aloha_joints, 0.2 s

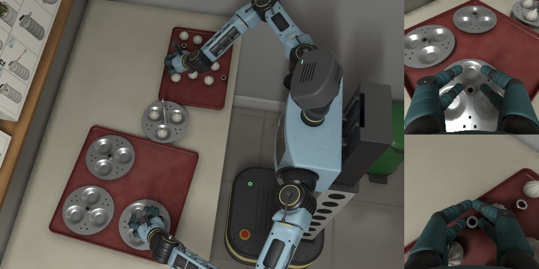R joints 82 66 -111 108 -153 66 13, 541 -389 773, 58 -41 -71, -58 -82 0, 0, tips 19 -6 131, 19 7 131, -19 18 131, -19 -15 131. L joints 58 78 -78 104 -67 32 -136, 524 266 817, 48 -57 -67, -77 -64 0, 29, tips 19 22 131, 19 -23 131, -19 -23 131, -19 23 131. Torso joints 609. Base. Camera 305 699 2390, 4 -44 -90, -99 -14 3
[1.018, 1.357, -1.358, 1.808, -1.175, 0.562, -2.365, 0.26, 0.019, 0.022, 0.131, 0.019, -0.023, 0.131, -0.019, -0.023, 0.131, -0.019, 0.023, 0.131, 1.428, 1.147, -1.937, 1.887, -2.667, 1.155, 0.232, 0.00, 0.019, -0.006, 0.131, 0.019, 0.007, 0.131, -0.019, 0.018, 0.131, -0.019, -0.015, 0.131, 0.609, 0.000, 0.000, 0.000]

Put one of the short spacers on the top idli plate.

[1.017, 1.357, -1.358, 1.809, -1.175, 0.562, -2.365, 0.26, 0.019, 0.022, 0.131, 0.019, -0.022, 0.131, -0.019, -0.022, 0.131, -0.019, 0.023, 0.131, 1.431, 1.147, -1.935, 1.887, -2.663, 1.157, 0.229, 0.00, 0.019, -0.002, 0.130, 0.019, 0.002, 0.129, -0.019, 0.012, 0.129, -0.019, -0.009, 0.129, 0.609, 0.000, 0.000, 0.000]
